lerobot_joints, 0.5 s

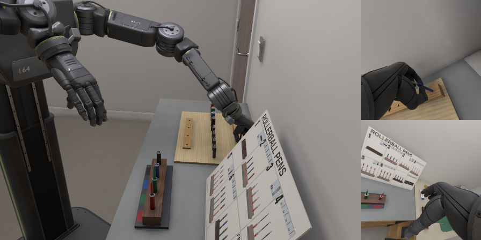R joints 124 46 -114 119 75 -69 76, 510 -147 349, 0 0 -100, 100 0 0, 81, tips 13 -10 103, 18 89 104, 3 90 105, -11 90 102, -24 88 86. L joints 79 35 -109 56 54 -56 89, 664 358 78, 0 1 -100, -69 -72 0, 0, tips 14 -30 90, 16 -45 91, 5 -37 58, -8 -34 53, -18 -33 48. Torso joints 803. Base. Camera 977 -480 616, -51 73 -46, 81 58 2
{"right_j1.pos": 123.9, "right_j2.pos": 46.4, "right_j3.pos": -113.7, "right_j4.pos": 119.3, "right_j5.pos": 74.6, "right_j6.pos": -68.8, "right_j7.pos": 76.3, "right_grip.pos": 100, "right_thumb_x.pos": 12.5, "right_thumb_y.pos": -10.4, "right_thumb_z.pos": 103.3, "right_index_x.pos": 17.7, "right_index_y.pos": 89.0, "right_index_z.pos": 104.3, "right_middle_x.pos": 3.3, "right_middle_y.pos": 89.6, "right_middle_z.pos": 105.3, "right_ring_x.pos": -10.5, "right_ring_y.pos": 89.9, "right_ring_z.pos": 102.2, "right_little_x.pos": -23.7, "right_little_y.pos": 87.8, "right_little_z.pos": 85.8, "left_j1.pos": 78.9, "left_j2.pos": 35.2, "left_j3.pos": -109.2, "left_j4.pos": 56.4, "left_j5.pos": 54.3, "left_j6.pos": -56.0, "left_j7.pos": 89.2, "left_grip.pos": 0, "left_thumb_x.pos": 14.4, "left_thumb_y.pos": -30.3, "left_thumb_z.pos": 89.6, "left_index_x.pos": 15.8, "left_index_y.pos": -44.7, "left_index_z.pos": 91.5, "left_middle_x.pos": 5.0, "left_middle_y.pos": -36.7, "left_middle_z.pos": 58.0, "left_ring_x.pos": -8.2, "left_ring_y.pos": -33.5, "left_ring_z.pos": 52.6, "left_little_x.pos": -17.7, "left_little_y.pos": -33.2, "left_little_z.pos": 47.5, "t1.pos": 803.1, "forward.pos": 0.0, "left.pos": 0.0, "turn_left.pos": 0.0}

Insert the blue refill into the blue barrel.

{"right_j1.pos": 123.9, "right_j2.pos": 46.5, "right_j3.pos": -113.7, "right_j4.pos": 119.4, "right_j5.pos": 74.6, "right_j6.pos": -68.8, "right_j7.pos": 76.4, "right_grip.pos": 100, "right_thumb_x.pos": 12.5, "right_thumb_y.pos": -10.3, "right_thumb_z.pos": 103.3, "right_index_x.pos": 17.8, "right_index_y.pos": 89.0, "right_index_z.pos": 104.3, "right_middle_x.pos": 3.3, "right_middle_y.pos": 89.6, "right_middle_z.pos": 105.3, "right_ring_x.pos": -10.6, "right_ring_y.pos": 89.9, "right_ring_z.pos": 102.2, "right_little_x.pos": -23.7, "right_little_y.pos": 87.8, "right_little_z.pos": 85.8, "left_j1.pos": 80.6, "left_j2.pos": 36.5, "left_j3.pos": -108.8, "left_j4.pos": 59.2, "left_j5.pos": 54.4, "left_j6.pos": -57.9, "left_j7.pos": 89.1, "left_grip.pos": 1, "left_thumb_x.pos": 15.4, "left_thumb_y.pos": -36.9, "left_thumb_z.pos": 86.8, "left_index_x.pos": 16.7, "left_index_y.pos": -39.5, "left_index_z.pos": 87.9, "left_middle_x.pos": 5.0, "left_middle_y.pos": -36.7, "left_middle_z.pos": 54.1, "left_ring_x.pos": -8.2, "left_ring_y.pos": -33.4, "left_ring_z.pos": 49.2, "left_little_x.pos": -17.7, "left_little_y.pos": -34.2, "left_little_z.pos": 44.2, "t1.pos": 803.1, "forward.pos": 0.1, "left.pos": 0.0, "turn_left.pos": 0.0}
